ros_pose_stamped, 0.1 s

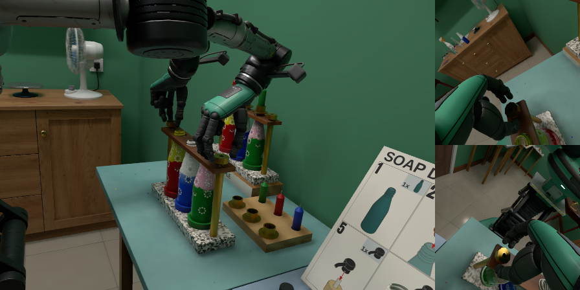R 494 -132 216, 0 -1 -100, -100 -6 0, 39, tips 15 20 125, 24 74 125, 6 74 126, -10 40 66, -22 39 60. L 487 139 215, 1 1 -100, 14 -99 -1, 40, tips 15 -19 124, 24 -74 125, 6 -74 125, -10 -41 65, -22 -39 59. Base. Camera 184 -679 435, 46 83 -31, 89 -45 9
right_pose: {position: {x: 0.4939, y: -0.1322, z: 0.2156}, orientation: {x: 0.728, y: -0.685, z: 0.003, w: 0.005}}
right_gripper: {position: 0.0390}
right_thumb: {thumb_x: 0.0151, thumb_y: 0.0197, thumb_z: 0.1247}
right_index: {index_x: 0.0238, index_y: 0.0739, index_z: 0.1250}
right_middle: {middle_x: 0.0064, middle_y: 0.0735, middle_z: 0.1256}
right_ring: {ring_x: -0.0096, ring_y: 0.0400, ring_z: 0.0661}
right_little: {little_x: -0.0217, little_y: 0.0390, little_z: 0.0595}
left_pose: {position: {x: 0.4874, y: 0.1385, z: 0.2149}, orientation: {x: -0.997, y: -0.071, z: -0.006, w: 0.004}}
left_gripper: {position: 0.0396}
left_thumb: {thumb_x: 0.0147, thumb_y: -0.0194, thumb_z: 0.1244}
left_index: {index_x: 0.0240, index_y: -0.0736, index_z: 0.1255}
left_middle: {middle_x: 0.0061, middle_y: -0.0744, middle_z: 0.1252}
left_ring: {ring_x: -0.0102, ring_y: -0.0407, ring_z: 0.0654}
left_little: {little_x: -0.0216, little_y: -0.0391, little_z: 0.0595}
base: {forward: 0.0000, left: 0.0000, turn_left: 0.000}

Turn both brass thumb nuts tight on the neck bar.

right_pose: {position: {x: 0.4948, y: -0.1316, z: 0.2112}, orientation: {x: 0.719, y: -0.694, z: 0.007, w: 0.009}}
right_gripper: {position: 0.0263}
right_thumb: {thumb_x: 0.0151, thumb_y: 0.0257, thumb_z: 0.1247}
right_index: {index_x: 0.0238, index_y: 0.0639, index_z: 0.1260}
right_middle: {middle_x: 0.0064, middle_y: 0.0675, middle_z: 0.1256}
right_ring: {ring_x: -0.0097, ring_y: 0.0401, ring_z: 0.0659}
right_little: {little_x: -0.0215, little_y: 0.0390, little_z: 0.0596}
left_pose: {position: {x: 0.4869, y: 0.1391, z: 0.2105}, orientation: {x: -0.998, y: -0.058, z: -0.006, w: 0.004}}
left_gripper: {position: 0.0241}
left_thumb: {thumb_x: 0.0147, thumb_y: -0.0304, thumb_z: 0.1244}
left_index: {index_x: 0.0240, index_y: -0.0685, index_z: 0.1255}
left_middle: {middle_x: 0.0061, middle_y: -0.0634, middle_z: 0.1252}
left_ring: {ring_x: -0.0102, ring_y: -0.0408, ring_z: 0.0655}
left_little: {little_x: -0.0214, little_y: -0.0393, little_z: 0.0600}
base: {forward: 0.0001, left: -0.0001, turn_left: 0.000}
